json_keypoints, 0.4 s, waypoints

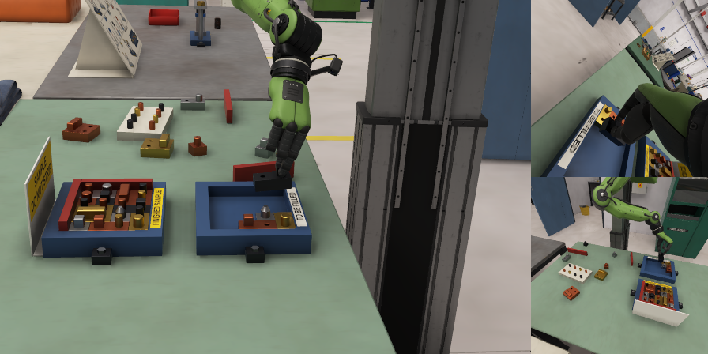R 284 -321 109, 3 -22 -97, 100 9 2, 3, tips 16 33 124, 17 57 126, 6 45 62, -10 43 55. Base. Camera 1385 -397 558, -92 4 -39, 3 100 4
{"arm": {"points": [279.8, -294.4, 225.8, 272.7, -322.3, 108.8, 295.2, -320.4, 109.1], "thumb": [15.7, 33.4, 124.1], "index": [16.8, 56.7, 125.9], "middle": [6.4, 45.2, 62.2], "ring": [-10.0, 43.1, 55.4]}, "base": [0.0, 0.0, 0.000]}

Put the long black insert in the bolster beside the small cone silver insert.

{"arm": {"points": [280.7, -297.2, 211.0, 272.5, -322.5, 93.6, 292.5, -321.8, 93.7], "thumb": [21.8, 63.3, 110.1], "index": [21.7, 25.6, 109.8], "middle": [6.4, 45.2, 62.1], "ring": [-10.0, 42.3, 55.9]}}
